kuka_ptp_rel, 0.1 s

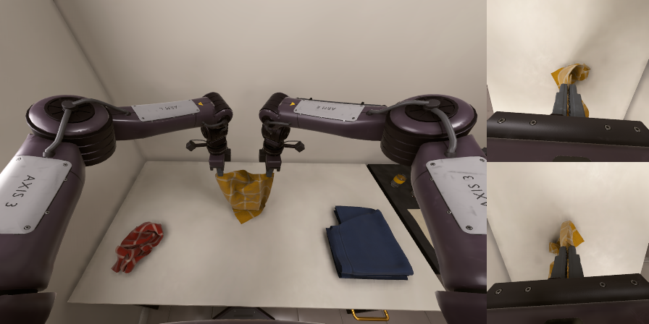R joints 101 15 -115 69 -73 17 55, 586 -98 1113, 0 0 -100, -100 0 0, 2. L joints 100 12 -115 65 -73 18 54, 590 93 1111, 0 1 -100, 100 0 0, 2. Torso joints 924. Base. Head 0 46. Camera 144 3 1636, 69 0 -72, 0 -100 0

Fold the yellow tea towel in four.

R: PTP_REL {A1 -0.11, A2 -0.30, A3 -0.12, A4 -0.58, A5 0.01, A6 0.20, A7 -0.24}
R: GRIP(3.2)
L: PTP_REL {A1 -0.11, A2 -0.21, A3 -0.14, A4 -0.54, A5 0.04, A6 0.21, A7 -0.29}
L: GRIP(3.3)
SET_base({forward -0.4, left -0.4, turn_left -0.02})
